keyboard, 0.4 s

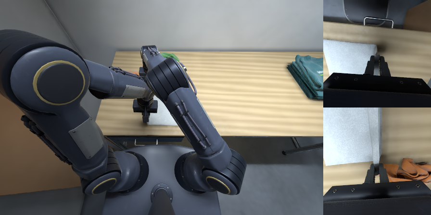R -75 597 504, -8 100 0, -100 -8 0, 10. L -82 594 290, -8 100 0, -100 -8 0, 12. Base. Head 0 60. Camera 1495, 0 87 49, 100 0 0

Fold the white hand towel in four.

R> d36 r15 j8 x5 L> d36 r15 s1 j8 x6
